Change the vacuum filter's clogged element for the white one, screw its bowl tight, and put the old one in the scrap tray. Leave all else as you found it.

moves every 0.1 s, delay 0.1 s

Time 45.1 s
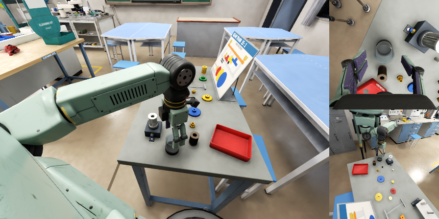C542 R508599326500600500460500592080e432549277

hold
hold
R500510500500500500496
R500521500
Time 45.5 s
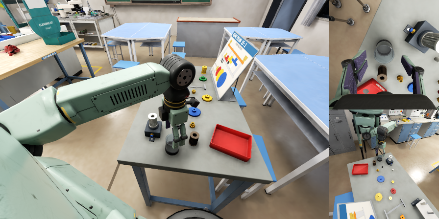C542 R508599326500600500460500592080e432549277

R500530500
R500530500
R501527500
R501520500
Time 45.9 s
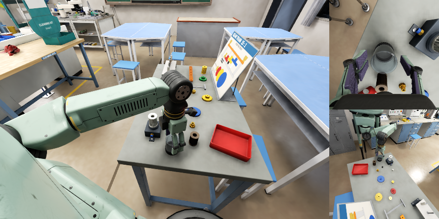C542 R508611326500600500460501591076e431553278

R500511499
hold
R500500500
R500500501500500500460
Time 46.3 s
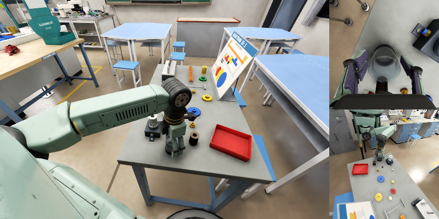C542 R508615326500600500460500591076e431556278

R500500500500500500460
R500500500500500500460
R500500500500500500460
R500500500500500500460
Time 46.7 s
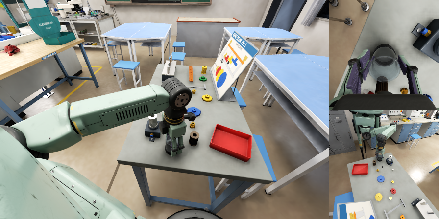C542 R508615326500600500460500591065e431556278

R500500500500500500460
R500500500500500500490
R500500500500500500490
R500500500500500500490
